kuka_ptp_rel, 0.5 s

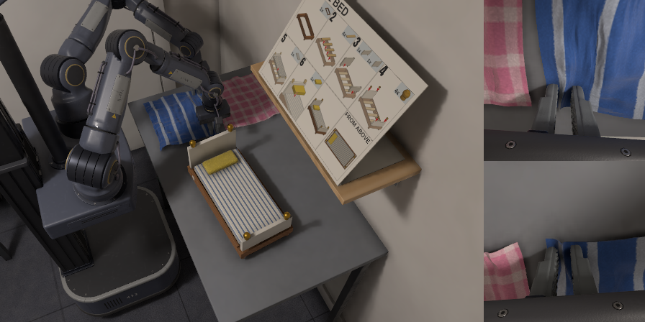R joints -53 70 -50 91 39 48 88, 482 -23 774, 0 0 -100, -100 4 0, 13. L joints 33 60 51 98 -74 67 -42, 491 188 774, 1 0 -100, -100 5 -1, 14. Torso joints 461. Base. Camera 138 -1022 2019, 25 54 -81, 91 -40 1

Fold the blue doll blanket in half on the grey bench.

R: PTP_REL {A1 -0.04, A2 -0.06, A3 0.07, A4 0.40, A5 0.12, A6 -0.61, A7 -0.23}
R: GRIP(0.0)
L: PTP_REL {A1 -0.12, A2 0.06, A3 -0.03, A4 -0.20, A5 0.17, A6 0.22, A7 -0.16}
L: GRIP(4.4)
